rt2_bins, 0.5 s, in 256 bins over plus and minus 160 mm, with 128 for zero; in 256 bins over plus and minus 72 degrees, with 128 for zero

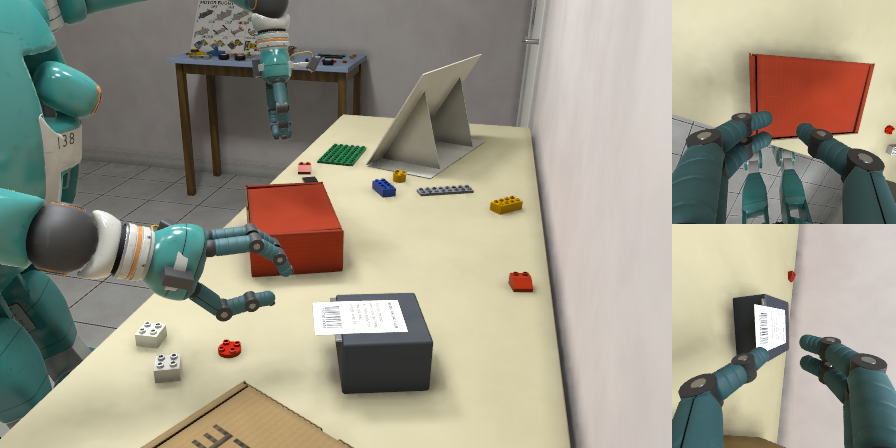R 467 -404 143, 90 21 -38, 38 1 92, 30, tips 0 -24 145, 12 23 146, -12 23 147. L 503 86 196, 8 -23 -97, 4 -97 23, 23, tips 0 21 145, 12 -19 146, -12 -20 147. Base. Camera 463 -1050 498, 11 91 -40, 99 -12 1

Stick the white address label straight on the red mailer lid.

0 139 132 93 127 105 128 195 128 128 128 128 128 128 128 128 128 128 128 128 128 128 128 208 128 128 128 128 128 128 128 128 128 128 128 128
